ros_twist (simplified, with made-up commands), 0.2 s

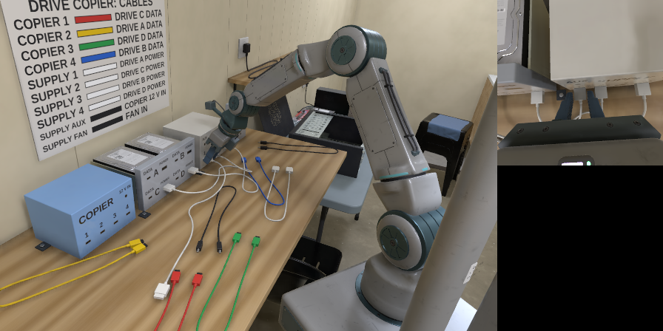R 673 162 40, 39 28 -88, 58 -81 0, 27. Base. Camera -248 565 548, 76 -45 -47, -48 -88 6

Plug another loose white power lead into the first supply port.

twist: {linear: {x: 0.000, y: -0.002, z: 0.000}, angular: {x: 0.00, y: -0.02, z: 0.00}}
gripper: {position: 0.037}
cmd_vel: {linear: {x: 0.000, y: 0.000}, angular: {z: 0.00}}
